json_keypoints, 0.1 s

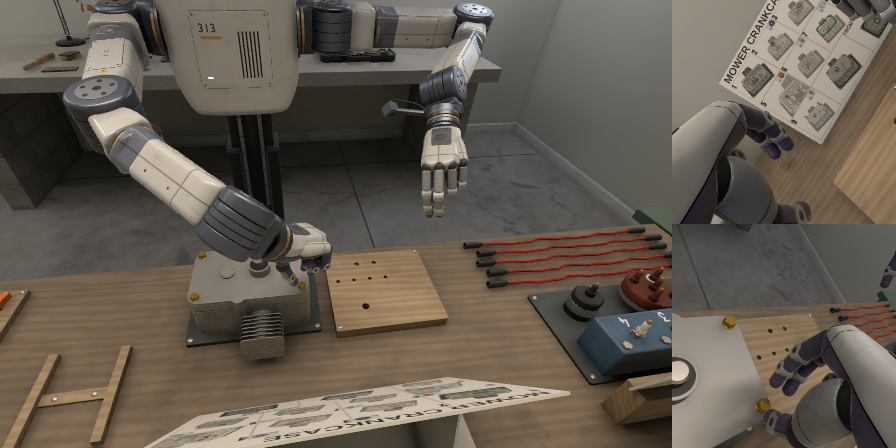R 563 101 143, -4 4 -100, -65 76 5, 19, tips 15 30 125, 23 64 126, 6 64 125, -10 40 66, -21 39 60. L 491 361 217, 32 10 -94, -87 44 -25, 50, tips 15 -15 124, 24 -79 126, 6 -79 125, -10 -40 66, -21 -39 60. Base. Camera 991 80 604, -76 14 -63, 16 99 3
{"right": {"points": [567.7, 96.2, 263.2, 576.1, 85.8, 142.3, 550.8, 115.6, 144.3], "thumb": [14.8, 29.6, 124.8], "index": [23.3, 63.5, 125.6], "middle": [6.4, 63.8, 125.2], "ring": [-9.7, 40.0, 66.3], "little": [-21.4, 38.7, 60.0]}, "left": {"points": [452.9, 348.8, 330.4, 461.2, 375.9, 208.7, 521.5, 345.6, 226.0], "thumb": [14.6, -14.6, 124.4], "index": [23.5, -79.3, 125.6], "middle": [6.1, -79.3, 125.4], "ring": [-9.7, -40.4, 66.0], "little": [-21.2, -39.2, 59.5]}, "base": [0.0, 0.0, 0.000]}

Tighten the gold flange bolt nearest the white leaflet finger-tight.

{"right": {"points": [567.8, 95.7, 263.1, 576.0, 85.5, 142.2, 551.0, 115.0, 144.2], "thumb": [14.9, 29.5, 124.8], "middle": [6.7, 63.3, 125.8], "ring": [-9.9, 40.0, 65.7], "little": [-21.2, 38.6, 60.0]}, "left": {"points": [452.4, 348.7, 330.6, 460.7, 375.8, 208.9, 521.1, 345.4, 226.3], "thumb": [14.6, -14.7, 124.4], "index": [23.5, -79.5, 125.6], "middle": [6.0, -79.8, 125.3], "ring": [-9.9, -40.1, 65.4], "little": [-21.1, -39.0, 59.5]}, "base": [0.0, 0.1, 0.000]}
